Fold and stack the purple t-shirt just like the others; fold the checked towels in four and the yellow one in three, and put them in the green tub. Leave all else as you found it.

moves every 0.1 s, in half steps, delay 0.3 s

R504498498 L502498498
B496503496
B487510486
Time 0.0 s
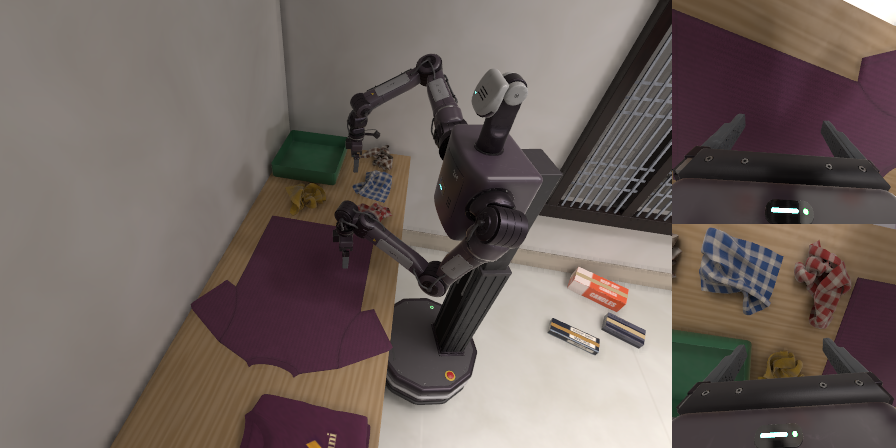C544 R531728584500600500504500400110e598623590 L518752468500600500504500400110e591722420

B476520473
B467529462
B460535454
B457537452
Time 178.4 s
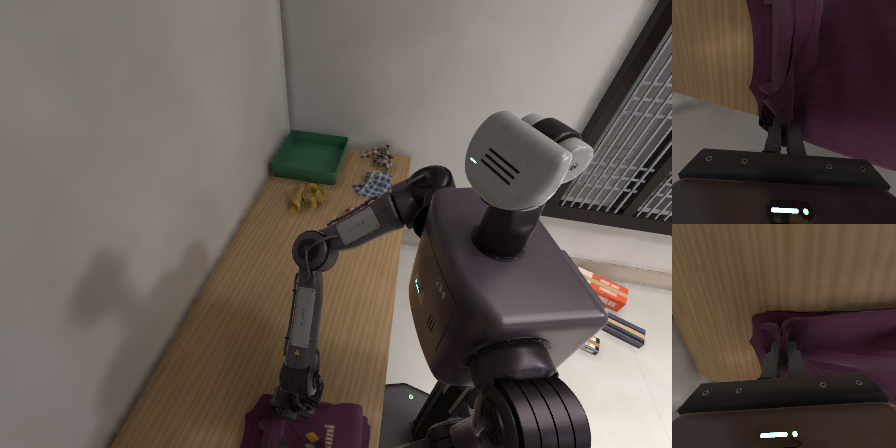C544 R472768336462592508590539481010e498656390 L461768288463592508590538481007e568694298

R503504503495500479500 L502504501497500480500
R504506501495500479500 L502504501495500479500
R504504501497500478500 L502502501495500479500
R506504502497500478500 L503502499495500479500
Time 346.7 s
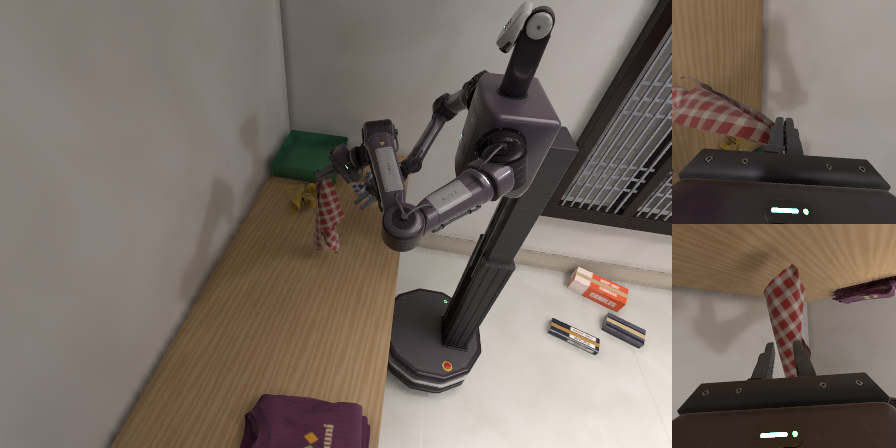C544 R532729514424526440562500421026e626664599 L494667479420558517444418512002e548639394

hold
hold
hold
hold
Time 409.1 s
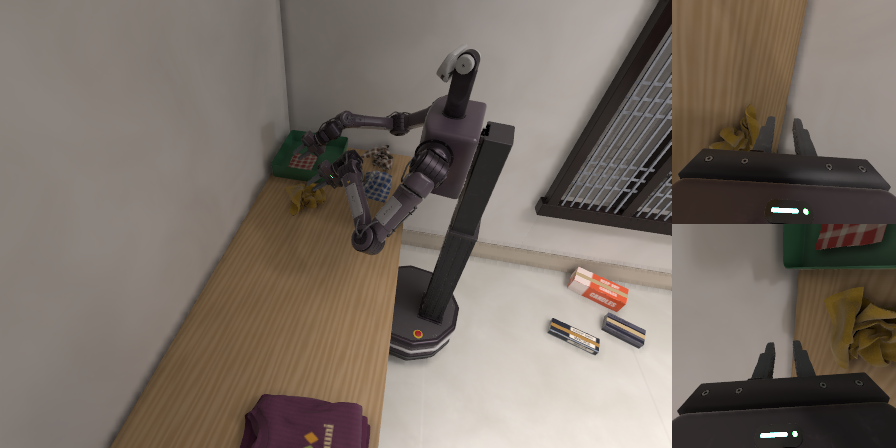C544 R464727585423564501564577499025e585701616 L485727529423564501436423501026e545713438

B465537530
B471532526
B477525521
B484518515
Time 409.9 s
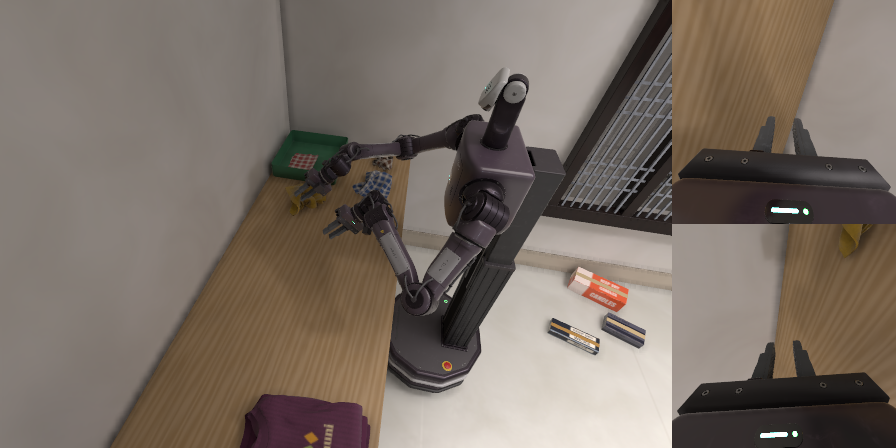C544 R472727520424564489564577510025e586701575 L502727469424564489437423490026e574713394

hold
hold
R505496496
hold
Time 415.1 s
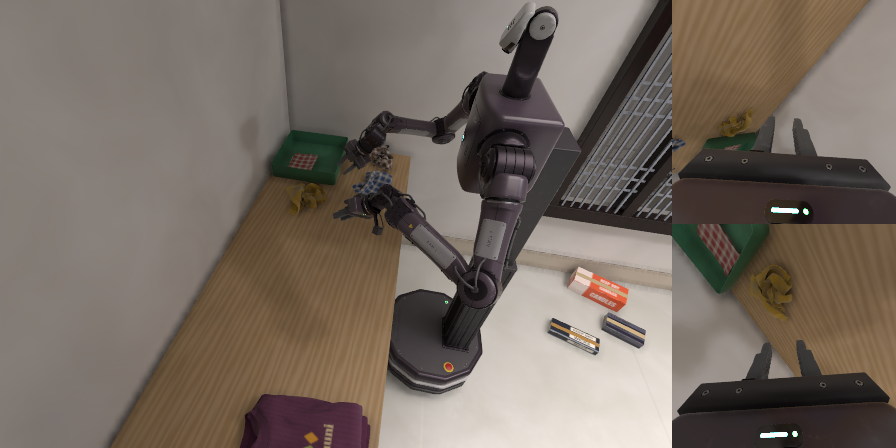C544 R518715555447583517556550434035e625683577 L512704469432565533427445459026e601673376

R554542535489530490500 L514518503521502498500
R554542533487530490500 L514518503520504496500
R553542532487530490500 L514518503520504496500
R553544532487530490503 L516520502523504497500
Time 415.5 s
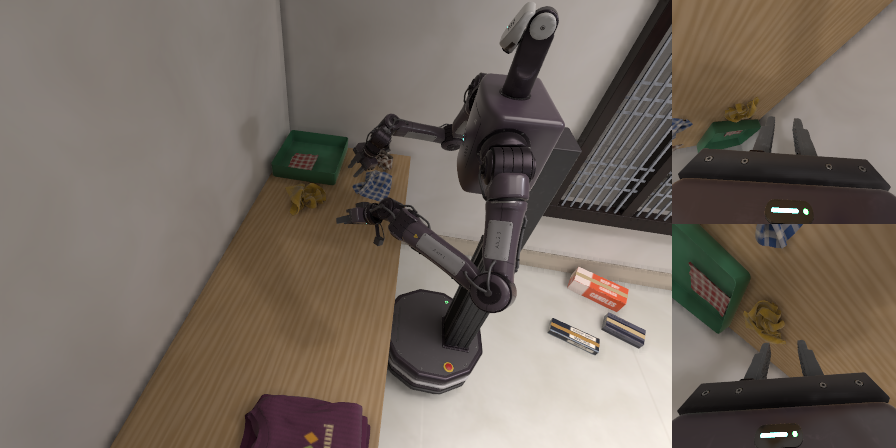C544 R531725563458589520543538418038e634687572 L515708469435561545425455452026e606671373

R551544532487530490500 L516518502523504497500
R551544532489530490500 L515518504520502496500
R550546531489530490500 L516520506520502496500
R549548529487530490504 L516520506521504498500
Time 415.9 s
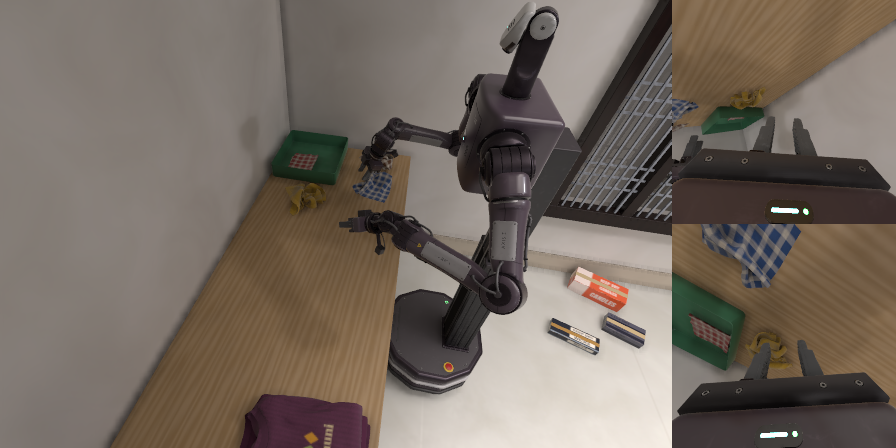C544 R542735571469593519524527407038e641689565 L518713470438555556422466448026e611669371

R549548529487530490500 L516518506521504498500
R549548527487530490500 L516518506522504495500
R546550526487530490500 L516520506522504495500
R546550526489530490500 L514520507521502498500
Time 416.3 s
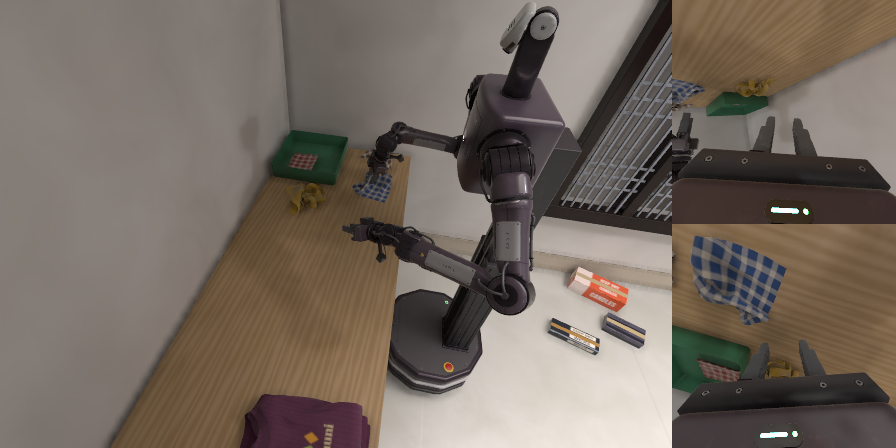C544 R553745578481597515504516401042e645691560 L520717471441547566420476445026e615670372

R546550526489530490500 L515520509521502498500
R545552524488530492503 L517520508520504496500
R540548522488528492500 L517518508520504496500
R536542517490524491500 L514514507516502497500
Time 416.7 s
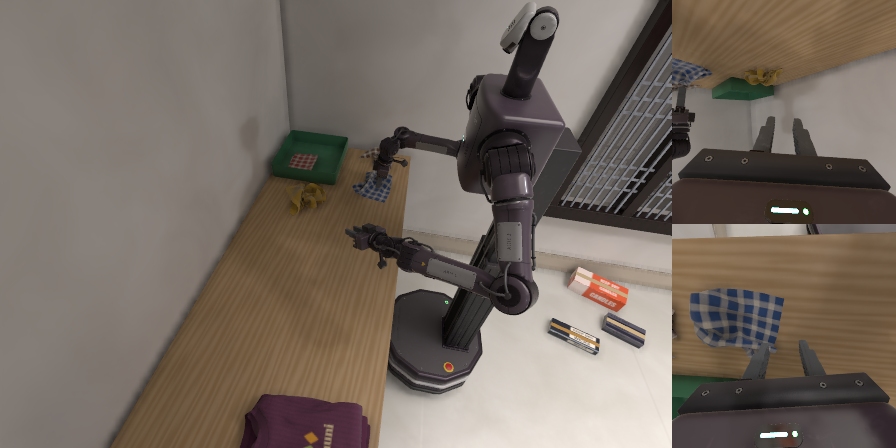C544 R563757583492599509481507402042e646691557 L523722472444537574418488444026e617672374

R525530513493518494500 L509510505512502497500
R517518508497512497500 L505508502508502499500
R508508503
R504502500
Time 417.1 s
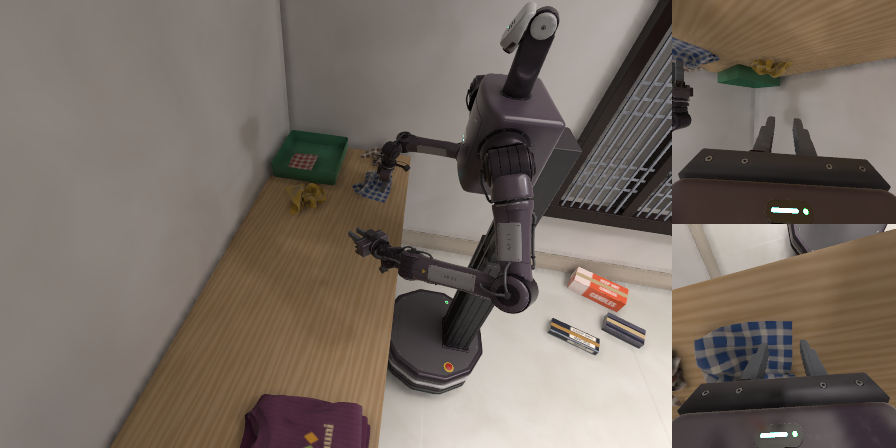C544 R571767588499600501462501407045e645692556 L526726474447528580417498445026e618674377

R503498501500500500500
R502498499
hold
hold
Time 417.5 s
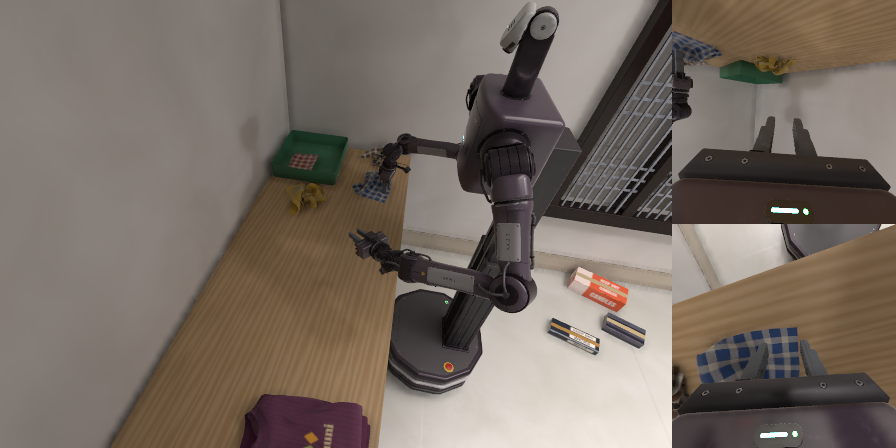C544 R573769589500600500459500409045e646692556 L526726474447526581416500445026e618675377

L503500501
R501500502 L503500503
hold
hold
R502502499
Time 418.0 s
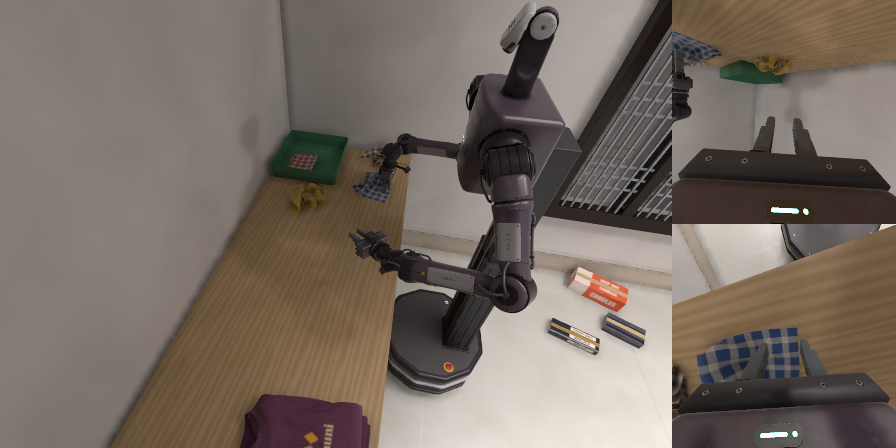C544 R573769589500600500459500409045e645692556 L527727475447526581416500445026e618675377

R502508499
R501518502
R502526504
R500534504
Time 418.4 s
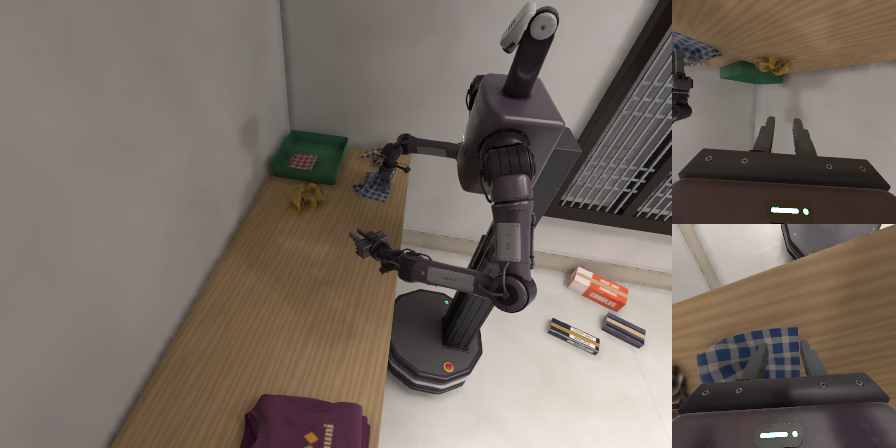C544 R572770589500600500459500409045e646692557 L527727475447526581416500445026e618675377

R500538504
R502536504
R502530504
R501520502
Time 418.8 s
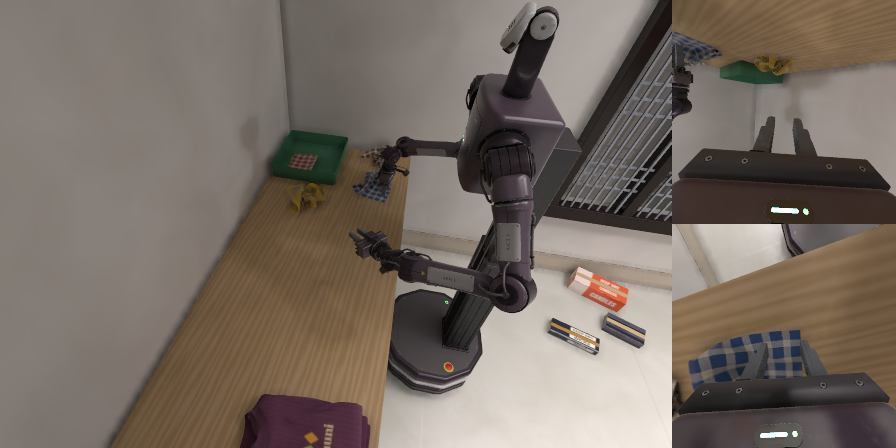C544 R572777590500600500459500409045e645691561 L527727475447526581416500445026e618675377

R501510502
hold
L502500499
hold
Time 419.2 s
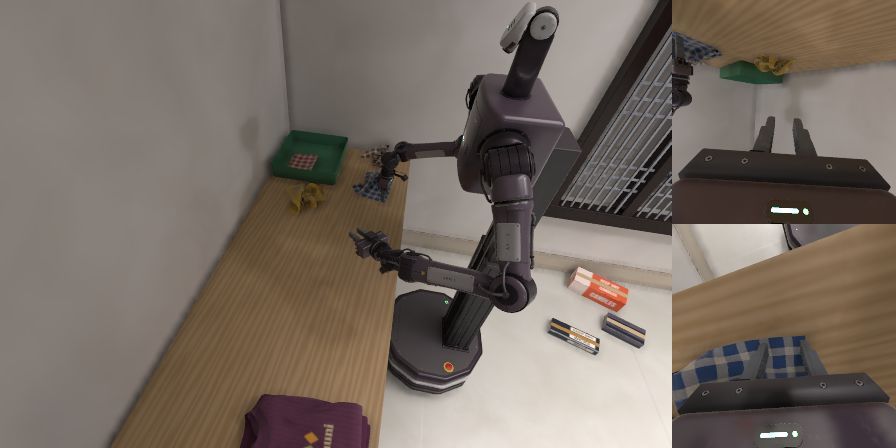C544 R572783591500600500459500409045e644690563 L527727475447526581416500445026e618675377

hold
R501500497
R501502497
R502504499
R503506501
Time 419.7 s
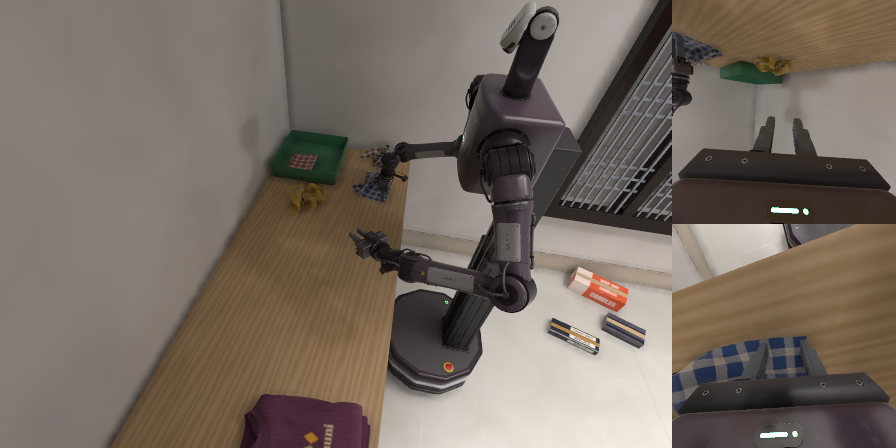C544 R572783591500600500459500409045e644690563 L527727475447526581416500445026e618675377

R502506499500500500493
R503506501
R503506503500500500490
R504506505500500500490
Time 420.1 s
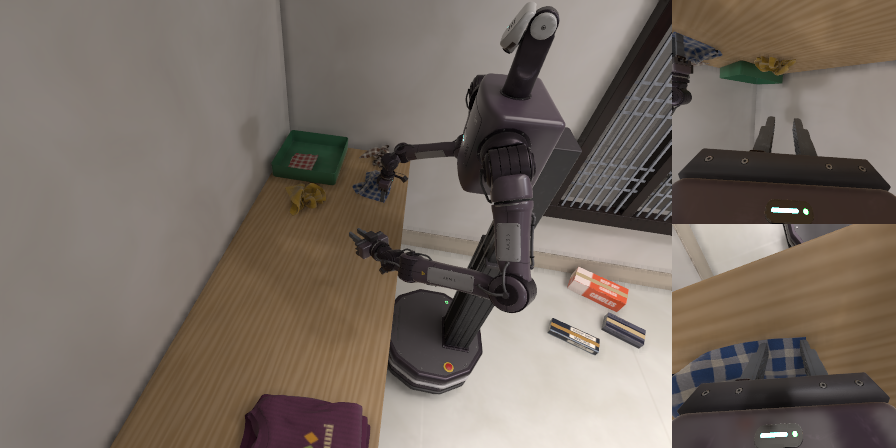C544 R572784591500600500459500409045e644690563 L527727475447526581416500445026e618675377

R505506502500500500490
R506506504
R506506504499500498493
R506506504
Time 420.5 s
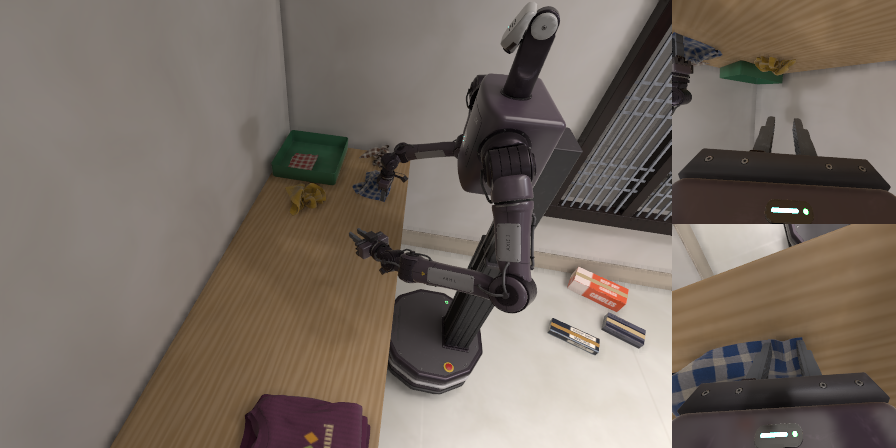C544 R572784591500600501459500409026e644690563 L527727475447526581416500445026e618675377

R506506504498500501494
hold
R508506503500500500495
R508506503
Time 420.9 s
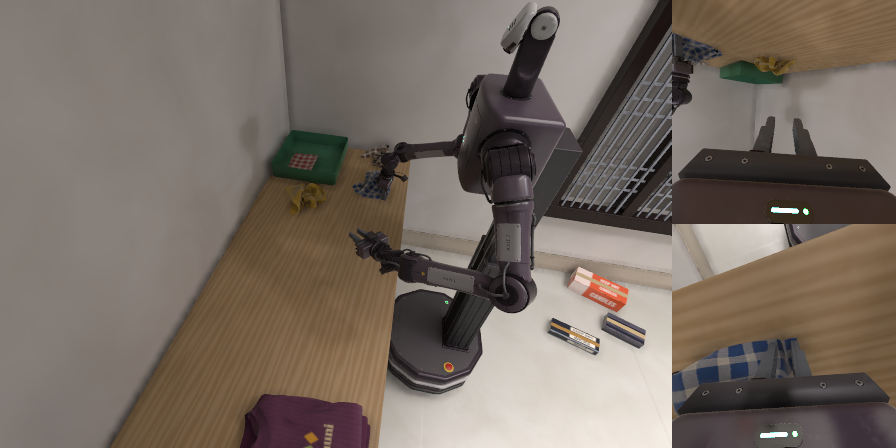C544 R572784592500600500459500409014e643690563 L527727475447526581416500445026e618675377

R506506504500500500495
hold
R508506503
hold
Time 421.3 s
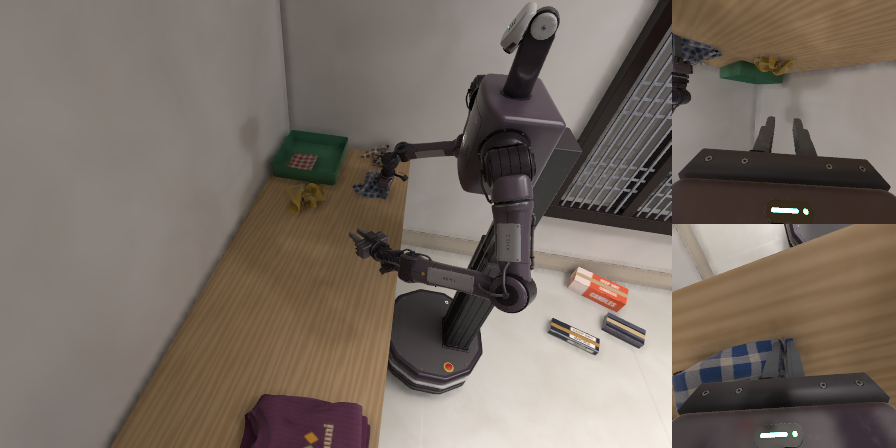C544 R573784593499600500459500409003e644690564 L527727475447526581416500445026e618675377

hold
hold
R505506502e495504489
Re494512466
Re493516449
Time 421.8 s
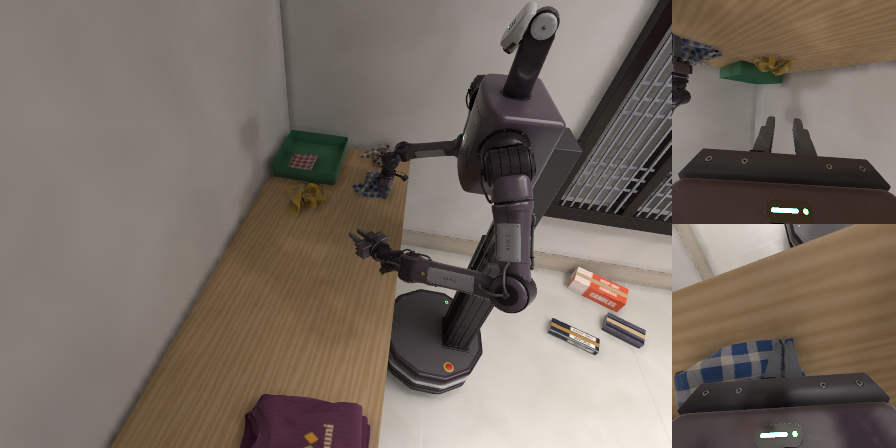C544 R573784593499600500459500409003e644690564 L527727475447526581416500445026e618675377

Re492516447
Re489512450
Re486510454
Re486508458
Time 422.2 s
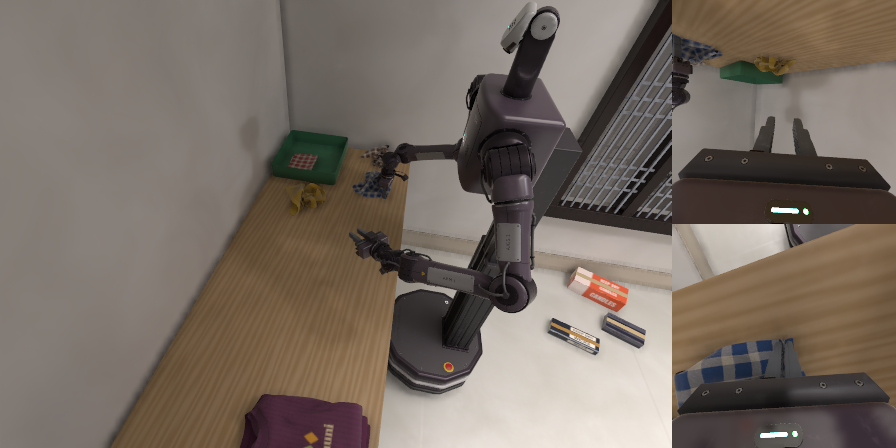C544 R573784593499600500459499409003e643693554 L527727475447526581416500445026e618675377

Re483506461
Re481504462
Re483502470
R504502500
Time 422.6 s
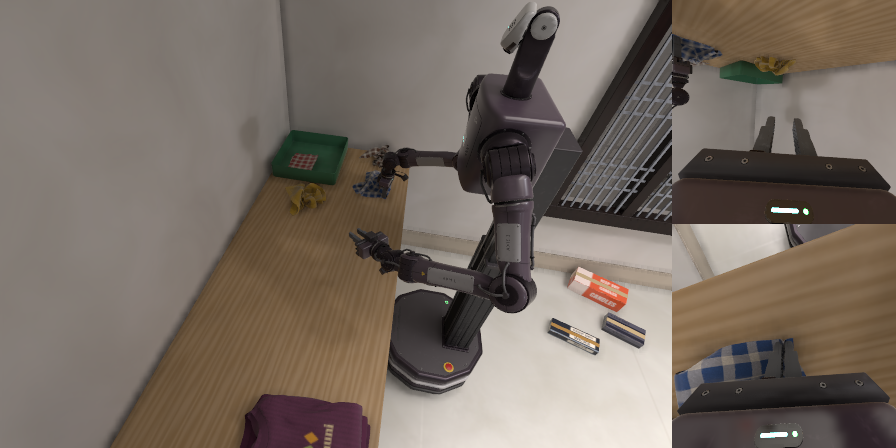C544 R573784593499600500459499409003e640694544 L527727475447526581416500445026e618675377

R504494500
R502480499502498499500
R499466498503496501500
R496456495
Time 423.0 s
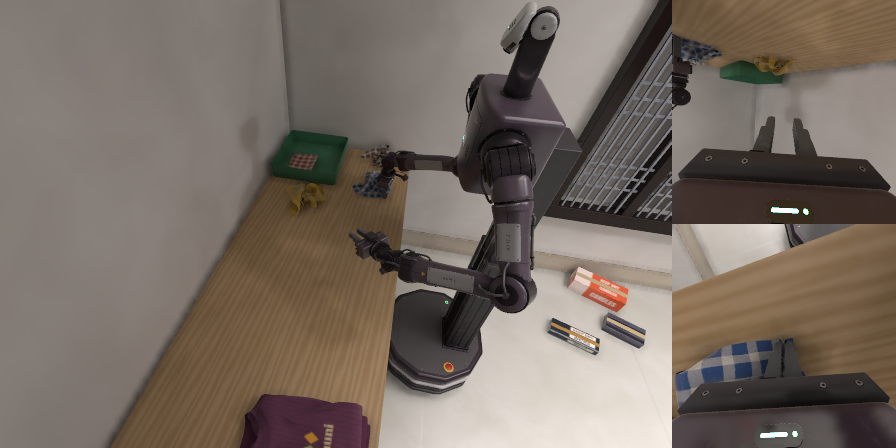C544 R573784593500600500459500409003e638695540 L526727475447526581416500445026e618675377

R493448494503496501500
R491444493503496501500
R489440494503494503500
R484434494509484505500
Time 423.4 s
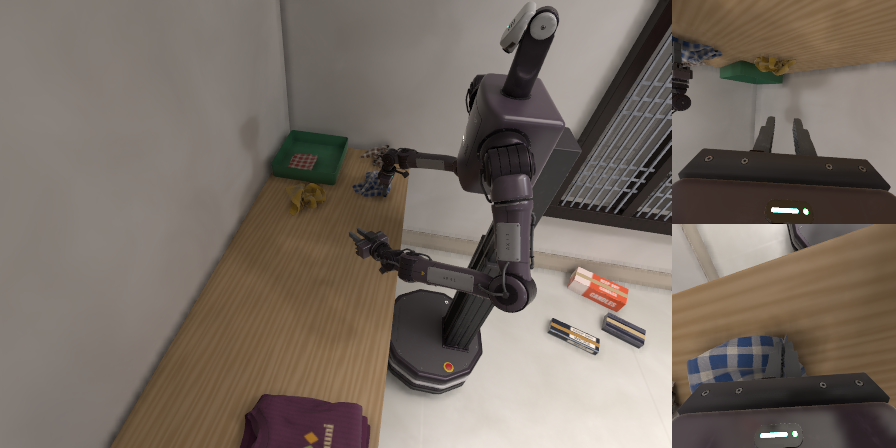C544 R572776593499600502461501408003e641694538 L527727475447526581416500445026e618675377

R483428492513476505500
R479420492516474506500
R476414491517472508500
R472410486515472509500
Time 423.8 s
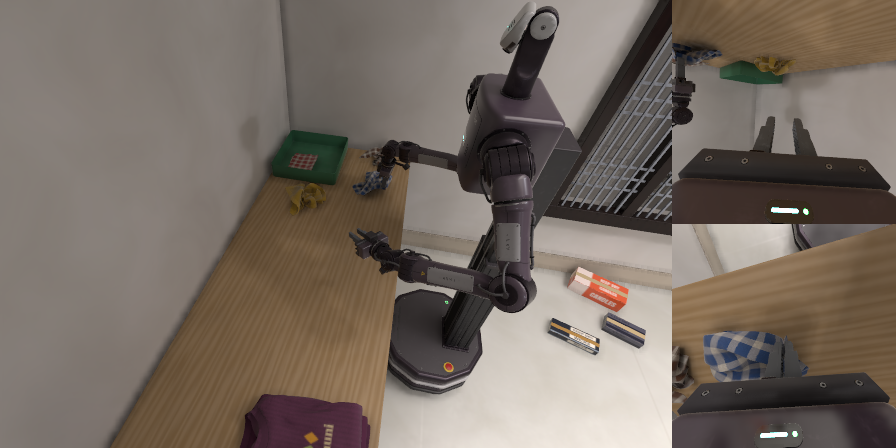C544 R569762591496600507470505405003e646694536 L526727475447526581416500445026e618675377

R469410483516472511500
R469414483517472510500
R468418481517470508500
R466424478517470508500
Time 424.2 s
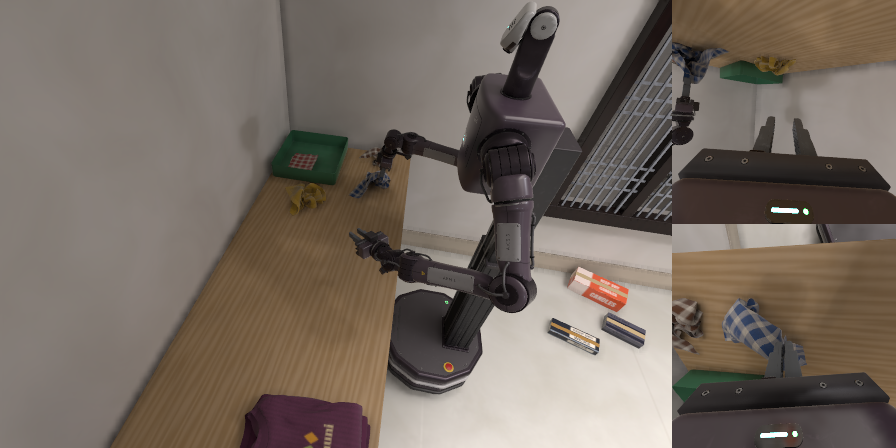C544 R563742588487598517489516402003e651693539 L527727475447526581416500445026e618675377

R463426475517472508500
R461430471517472508500
R459430465516472511500
R457432460516472511500
